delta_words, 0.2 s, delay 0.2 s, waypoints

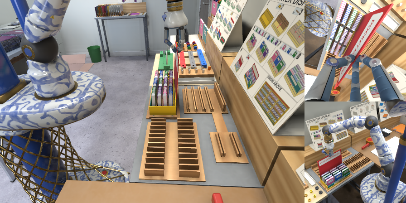R 90 259 780, 7 100 -4, 99 -7 -9, 0, tips 0 -9 146, 6 3 146, -4 4 146. Base. Camera 507, -3 55 83, 100 6 0

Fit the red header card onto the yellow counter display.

R left 8 down 5 away 1 tipaway 0 open 29t500523485i472484474m530482473 B500500500
